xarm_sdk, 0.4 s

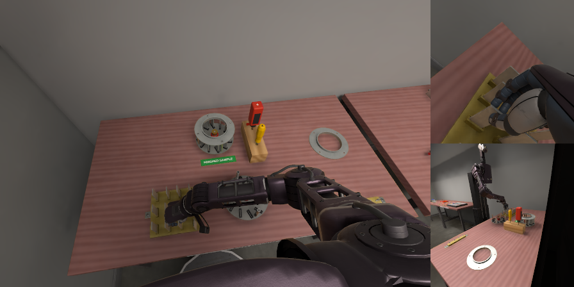R 299 70 77, 0 0 -100, 9 100 0, 5, tips 13 31 104, 20 49 105, 5 49 105, -8 33 55, -18 33 50. Base. Head -14 56. Camera 119 -18 797, 54 -13 -83, -23 -97 0
arm.set_servo_cartesian([299.1, 69.9, 77.4, 179.9, -0.1, 174.7])
arm.set_gripper_position(55)
arm.move_thumb(12.8, 30.9, 104.2)
arm.move_index(19.9, 48.8, 105.0)
arm.move_middle(5.2, 48.8, 104.8)
arm.move_ring(-8.3, 33.4, 55.2)
arm.move_little(-17.7, 33.3, 49.9)
base.move(0.0, 0.0, 0.0)
head.move(-13.5, 56.5)

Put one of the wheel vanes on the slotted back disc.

arm.set_servo_cartesian([299.7, 69.9, 81.9, 179.9, -0.1, 174.7])
arm.set_gripper_position(1)
arm.move_thumb(12.8, 34.8, 104.8)
arm.move_index(20.2, 42.0, 105.2)
arm.move_middle(5.2, 43.2, 105.1)
arm.move_ring(-8.3, 33.5, 55.0)
arm.move_little(-18.0, 33.4, 49.5)
base.move(0.0, 0.1, 0.0)
